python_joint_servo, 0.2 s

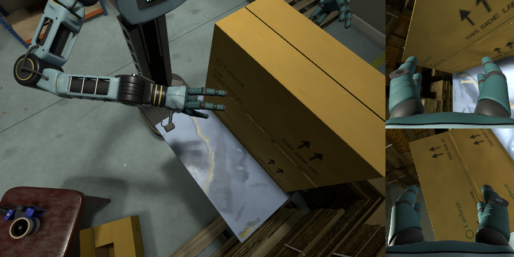R joints 33 61 -36 117 -92 26 -4, 552 -124 1092, 63 74 -23, -34 -1 -94, 112, tips 19 -66 131, 19 66 131, -19 66 132, -19 -66 131. L joints 30 71 -16 75 134 -73 -40, 545 390 1093, 48 -79 -37, -61 -1 -79, 112, tips 19 66 131, 19 -66 131, -19 -66 131, -19 66 131. Torso joints 717. Camera 721 -338 1573, -28 25 -93, 60 80 3
right.servo_j([0.578, 1.068, -0.628, 2.043, -1.610, 0.452, -0.071])
right.gripper.move(0.112)
right.move_thumb(0.019, -0.066, 0.131)
right.move_index(0.019, 0.066, 0.131)
right.move_middle(-0.019, 0.066, 0.132)
right.move_ring(-0.019, -0.066, 0.131)
left.servo_j([0.518, 1.233, -0.280, 1.315, 2.332, -1.276, -0.704])
left.gripper.move(0.112)
left.move_thumb(0.019, 0.066, 0.131)
left.move_index(0.019, -0.066, 0.131)
left.move_middle(-0.019, -0.066, 0.131)
left.move_ring(-0.019, 0.066, 0.131)
torso.move(0.717)

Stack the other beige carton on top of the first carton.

right.servo_j([0.560, 1.091, -0.616, 2.054, -1.585, 0.440, -0.085])
right.move_middle(-0.019, 0.066, 0.131)
right.move_ring(-0.019, -0.066, 0.132)
left.servo_j([0.515, 1.236, -0.275, 1.295, 2.340, -1.300, -0.718])
left.move_thumb(0.019, 0.065, 0.131)
left.move_index(0.019, -0.065, 0.131)
